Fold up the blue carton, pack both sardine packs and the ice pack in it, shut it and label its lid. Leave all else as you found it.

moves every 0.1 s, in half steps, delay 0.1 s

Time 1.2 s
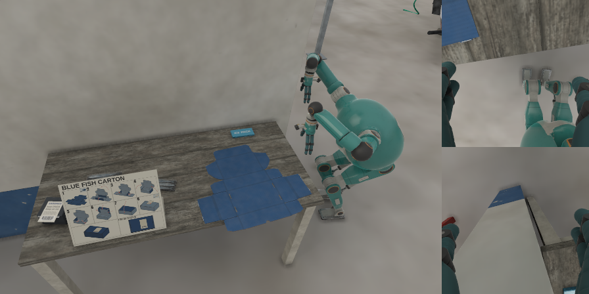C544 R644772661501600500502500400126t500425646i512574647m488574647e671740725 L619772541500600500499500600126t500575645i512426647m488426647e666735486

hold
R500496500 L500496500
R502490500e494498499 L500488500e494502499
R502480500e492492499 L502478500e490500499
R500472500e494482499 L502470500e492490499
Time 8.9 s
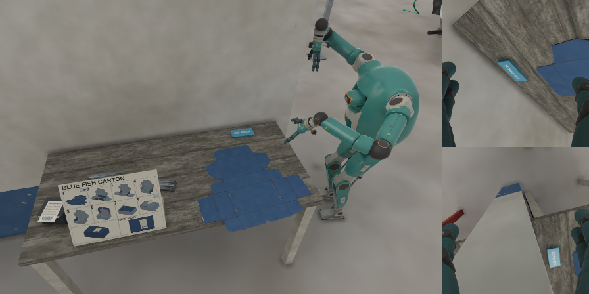C544 R644713661501600500502499400126t500425646i512574647m488574647e673689720 L605771556468581549469540413126t500575645i512426647m488426647e680726478

L532532480507482459500e504512500
L528522485506486467500e502508500
L525522489505490473500e502510500
L517512492504494481500
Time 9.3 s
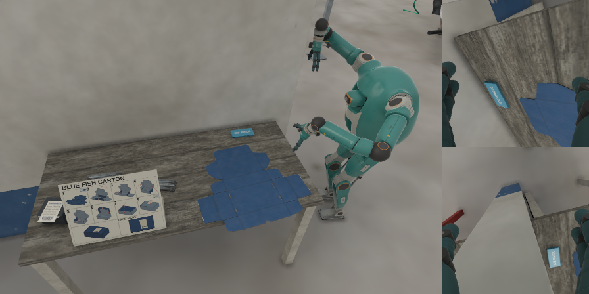C544 R644713661501600500502500400126t500425646i512574647m488574647e673689720 L611776553482585550487548413126t500575645i512426647m488426647e681728478

L509506495503496490500
L504504498501498494500
hold
hold
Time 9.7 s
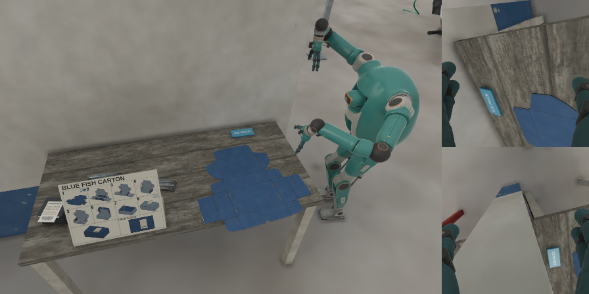C544 R644713661501600500502499400126t500425646i512574647m488574647e673689720 L612777553486585550491550414126t500575645i512426647m488426647e681729478

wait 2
B500501499
B499502498
B499504498
B498506497
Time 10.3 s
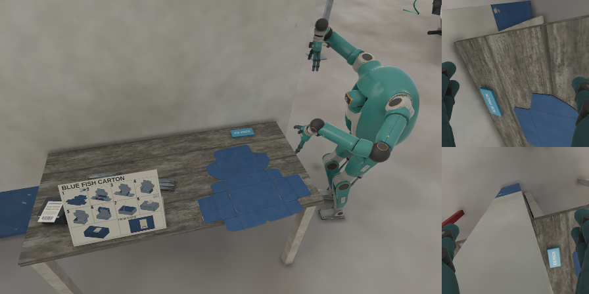C544 R645713661501600499502499400126t500425646i512574647m488574647e674689719 L613776552486585550490550414126t500575645i512426647m488426647e681728478

B498508495
B498509494
B497510493
B497512492
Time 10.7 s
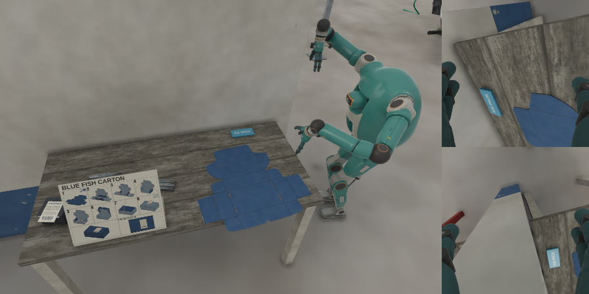C544 R647713658501600499500499400126t500425646i512574647m488574647e677689717 L613777551487585551489550414126t500575645i512426647m488426647e680728475

B496514491
B496515490
B496516489
B495518488
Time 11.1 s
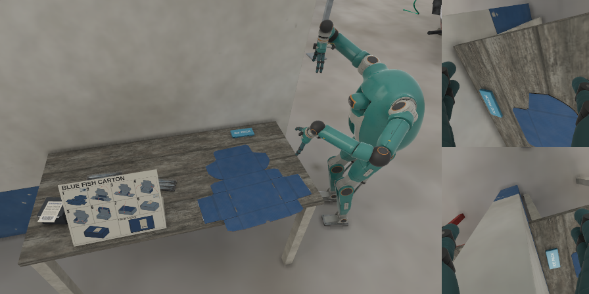C544 R651713655500600499497499400126t500425646i512574647m488574647e683689712 L613776548488585551486550414126t500575645i512426647m488426647e678728470

L500500500 B495520487
B494521487
B494522486
B494523485
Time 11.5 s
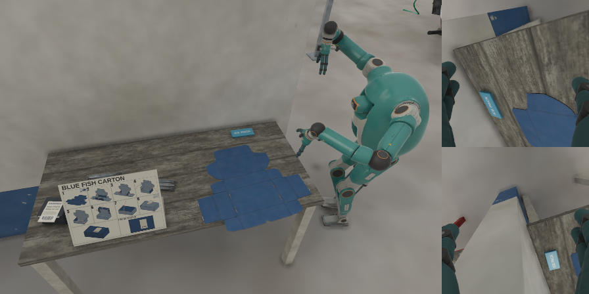C544 R656713648500600499492499400126t500425646i512574647m488574647e690689705 L614776543491585552482550415126t500575645i512426647m488426647e675728463

B494525483
B493526482
B493528482
B492529482
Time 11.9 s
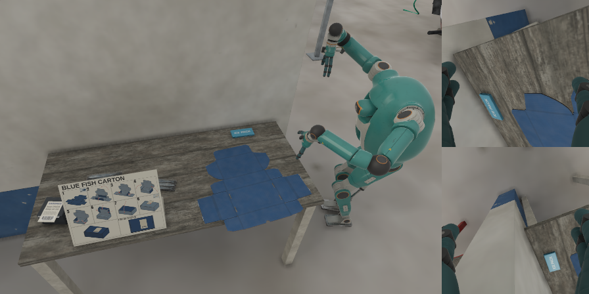C544 R662713641500600499487499401126t500425646i512574647m488574647e698689696 L614776538493585552478550416126t500575645i512426647m488426647e671728456

B492530481
B492531480
B492532479
B492533478
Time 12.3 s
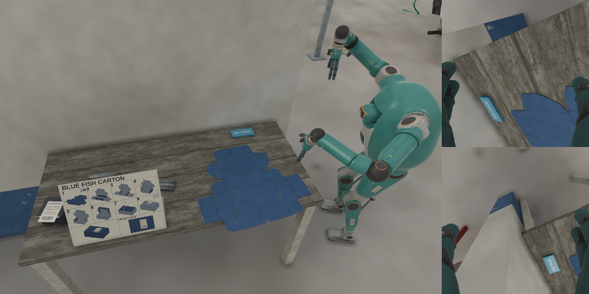C544 R667713633500600499482499402126t500425646i512574647m488574647e708689684 L614776533496585552473550417126t500575645i512426647m488426647e666728446

B491534478
B491535477
B491536476
B491536476
